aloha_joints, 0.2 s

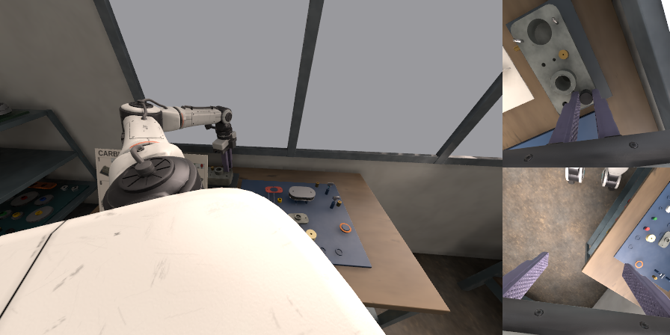R joints 132 5 -105 69 132 -97 61, 441 5 423, 0 0 -100, 0 100 0, 128. L joints 94 106 -109 72 94 -75 -76, 216 725 86, 0 0 -100, 67 74 0, 22. Torso joints 385. Base. Head 70 38. Camera 100 81 587, 27 74 -61, 94 -34 0
[1.644, 1.843, -1.904, 1.253, 1.634, -1.312, -1.326, 0.17, 2.302, 0.084, -1.825, 1.202, 2.309, -1.686, 1.067, 1.00, 0.385, 0.000, 0.000, 0.000, 1.220, 0.662]

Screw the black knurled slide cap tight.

[1.634, 1.842, -1.898, 1.254, 1.637, -1.309, -1.249, 0.29, 2.302, 0.084, -1.824, 1.201, 2.309, -1.687, 1.066, 1.00, 0.385, 0.000, 0.000, 0.000, 1.219, 0.662]
